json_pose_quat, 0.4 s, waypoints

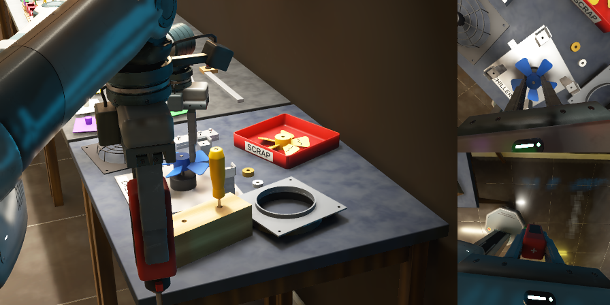R 367 -332 357, 0 0 -100, 17 -99 0, 42. L 383 466 83, 0 0 -100, 99 -15 0, 38. Base. Camera 422 -1021 777, 4 91 -42, 100 -6 -3
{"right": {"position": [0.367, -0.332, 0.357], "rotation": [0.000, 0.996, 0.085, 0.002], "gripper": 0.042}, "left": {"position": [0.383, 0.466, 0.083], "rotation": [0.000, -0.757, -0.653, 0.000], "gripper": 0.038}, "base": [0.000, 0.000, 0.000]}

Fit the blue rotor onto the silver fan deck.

{"right": {"position": [0.367, -0.332, 0.358], "gripper": 0.031}, "left": {"position": [0.383, 0.466, 0.071], "gripper": 0.001}}
